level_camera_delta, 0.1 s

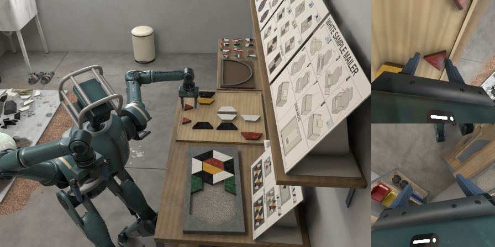R -347 970 895, 0 100 0, 61 0 79, 110. L -12 1259 1784, -1 100 1, -100 -1 9, 63. Base. Camera 2130, -2 61 79, 100 3 0

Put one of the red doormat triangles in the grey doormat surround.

L500500500500500500460 B500500500
